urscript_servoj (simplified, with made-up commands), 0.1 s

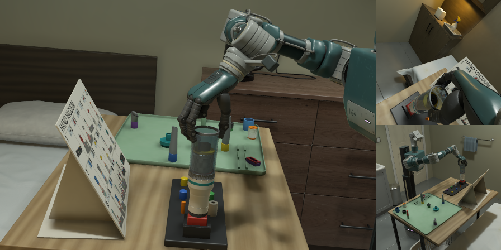R joints 105 6 -91 85 71 -78 71, 570 167 255, -1 1 -100, 98 20 0, 53, tips 15 13 125, 24 81 126, 7 81 125, -10 41 65, -22 39 59. Torso joints 643. Base. Camera 880 1192 615, -24 -92 -31, -97 23 7
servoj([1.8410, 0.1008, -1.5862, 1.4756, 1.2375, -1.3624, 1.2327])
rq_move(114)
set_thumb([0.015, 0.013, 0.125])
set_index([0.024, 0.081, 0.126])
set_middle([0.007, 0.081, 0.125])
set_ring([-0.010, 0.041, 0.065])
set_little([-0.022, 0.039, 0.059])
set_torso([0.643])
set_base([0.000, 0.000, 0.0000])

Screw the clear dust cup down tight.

servoj([1.8801, -0.0310, -1.6345, 1.3634, 1.2394, -1.5872, 1.6063])
rq_move(157)
set_thumb([0.017, 0.028, 0.122])
set_index([0.023, 0.073, 0.125])
set_middle([0.006, 0.073, 0.124])
set_ring([-0.010, 0.041, 0.062])
set_little([-0.021, 0.039, 0.057])
set_torso([0.644])
